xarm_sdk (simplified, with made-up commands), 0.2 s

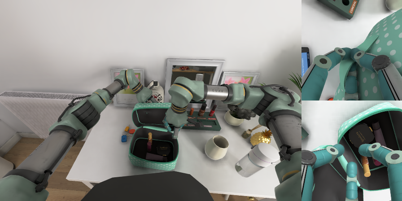R 424 -147 917, 0 0 -100, -33 94 0, 26, tips 0 -22 147, 18 10 147, -18 10 146. L 587 -87 909, -23 -61 -76, -57 -55 61, 0, tips 0 5 148, 5 -4 148, -9 -7 149. Base. Camera 111 -9 1390, 75 -7 -66, -9 -100 0
right.set_servo_cartesian([423.8, -147.3, 917.1, -180.0, 0.0, -160.7])
right.set_gripper_position(158)
right.move_thumb(0.0, -21.6, 147.0)
right.move_index(18.3, 10.4, 146.5)
right.move_middle(-18.0, 10.5, 146.3)
left.set_servo_cartesian([587.0, -87.4, 909.4, 141.3, -12.5, -35.9])
left.set_gripper_position(0)
left.move_thumb(0.0, 4.8, 147.9)
left.move_index(5.3, -3.7, 148.2)
left.move_middle(-9.4, -6.7, 148.7)
base.move(0.0, 0.0, 0.0)

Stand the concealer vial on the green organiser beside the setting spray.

right.set_servo_cartesian([443.3, -83.0, 917.2, -180.0, 0.0, -161.6])
right.set_gripper_position(160)
right.move_thumb(0.0, -21.7, 147.0)
right.move_index(18.9, 10.5, 146.7)
right.move_middle(-18.3, 10.7, 146.4)
left.set_servo_cartesian([586.9, -87.6, 909.2, 141.3, -12.6, -35.8])
left.set_gripper_position(263)
left.move_thumb(0.0, -25.3, 126.6)
left.move_index(-29.4, 17.4, 115.0)
left.move_middle(27.0, 15.4, 116.4)
base.move(-0.1, 0.1, 0.0)
